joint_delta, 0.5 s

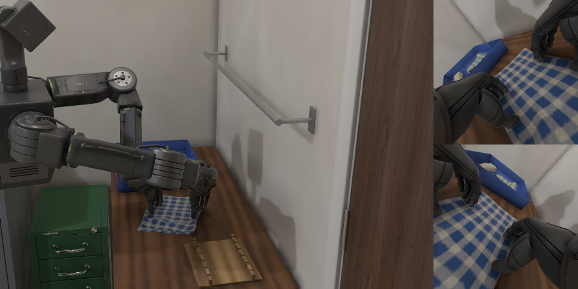R joints 78 24 -107 75 110 -31 -28, 550 -8 19, -9 8 -99, 41 91 4, 50, tips 12 8 104, 18 70 105, 3 71 105, -10 71 102, -23 73 92. L joints 98 3 -135 108 63 -81 169, 443 59 19, 11 -5 -99, -62 -78 -3, 49, tips 13 -8 105, 18 -70 105, 3 -71 105, -11 -71 102, -23 -72 92. Torso joints 699. Base. Camera -5 -1434 781, 38 86 -33, 92 -40 2

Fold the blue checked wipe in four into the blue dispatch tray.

R483493508480503499483501t500500500i500500500m500500500r500500500 L484496495479492507494501t500500500i500500500m500500500r500500500l500501500 B500500500
